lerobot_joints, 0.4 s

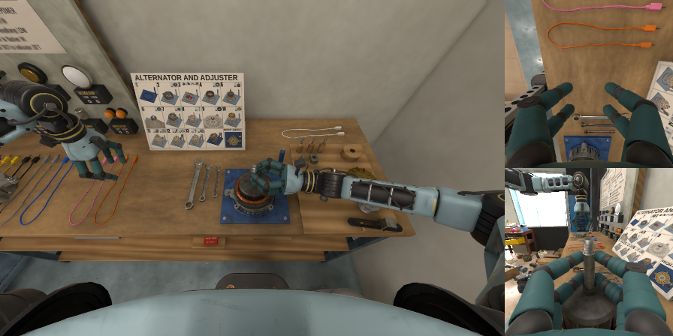R joints 58 57 -96 109 16 33 130, 408 -7 147, 13 99 1, 99 -13 0, 10, tips 18 -13 129, 19 13 130, -19 13 130, -19 -12 130. L joints 107 83 -108 106 -88 89 23, 426 416 157, 0 0 -100, 100 1 0, 44, tips 19 30 131, 19 -30 131, -19 -30 131, -19 30 131. Torso joints 740. Base. Head 0 54. Camera 128 1 578, 58 0 -82, 0 -100 0
{"right_j1.pos": 58.3, "right_j2.pos": 56.7, "right_j3.pos": -96.4, "right_j4.pos": 109.3, "right_j5.pos": 16.0, "right_j6.pos": 32.8, "right_j7.pos": 129.9, "right_grip.pos": 9, "right_thumb_x.pos": 17.9, "right_thumb_y.pos": -12.6, "right_thumb_z.pos": 129.2, "right_index_x.pos": 18.6, "right_index_y.pos": 13.3, "right_index_z.pos": 130.1, "right_middle_x.pos": -18.6, "right_middle_y.pos": 13.4, "right_middle_z.pos": 130.5, "right_ring_x.pos": -18.6, "right_ring_y.pos": -12.2, "right_ring_z.pos": 130.3, "left_j1.pos": 107.1, "left_j2.pos": 83.2, "left_j3.pos": -107.7, "left_j4.pos": 105.8, "left_j5.pos": -88.3, "left_j6.pos": 88.5, "left_j7.pos": 22.8, "left_grip.pos": 39, "left_thumb_x.pos": 19.0, "left_thumb_y.pos": 29.7, "left_thumb_z.pos": 131.5, "left_index_x.pos": 18.6, "left_index_y.pos": -30.1, "left_index_z.pos": 131.0, "left_middle_x.pos": -18.6, "left_middle_y.pos": -29.9, "left_middle_z.pos": 131.3, "left_ring_x.pos": -18.6, "left_ring_y.pos": 29.8, "left_ring_z.pos": 130.8, "t1.pos": 740.4, "forward.pos": 0.0, "left.pos": 0.0, "turn_left.pos": 0.0, "pan.pos": 0.1, "tilt.pos": 54.4}

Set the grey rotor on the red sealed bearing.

{"right_j1.pos": 56.7, "right_j2.pos": 55.7, "right_j3.pos": -96.3, "right_j4.pos": 107.4, "right_j5.pos": 16.0, "right_j6.pos": 33.8, "right_j7.pos": 128.4, "right_grip.pos": 0, "right_thumb_x.pos": 18.0, "right_thumb_y.pos": 14.2, "right_thumb_z.pos": 112.6, "right_index_x.pos": 18.6, "right_index_y.pos": -28.0, "right_index_z.pos": 98.4, "right_middle_x.pos": -18.6, "right_middle_y.pos": -28.8, "right_middle_z.pos": 97.0, "right_ring_x.pos": -18.6, "right_ring_y.pos": 29.4, "right_ring_z.pos": 97.0, "left_j1.pos": 107.1, "left_j2.pos": 83.4, "left_j3.pos": -107.7, "left_j4.pos": 106.1, "left_j5.pos": -88.4, "left_j6.pos": 88.5, "left_j7.pos": 22.9, "left_grip.pos": 39, "left_thumb_x.pos": 19.0, "left_thumb_y.pos": 29.7, "left_thumb_z.pos": 131.4, "left_index_x.pos": 18.6, "left_index_y.pos": -29.9, "left_index_z.pos": 130.9, "left_middle_x.pos": -18.6, "left_middle_y.pos": -30.2, "left_middle_z.pos": 131.2, "left_ring_x.pos": -18.6, "left_ring_y.pos": 29.9, "left_ring_z.pos": 130.8, "t1.pos": 741.1, "forward.pos": -0.1, "left.pos": -0.1, "turn_left.pos": 0.0, "pan.pos": 0.0, "tilt.pos": 54.4}
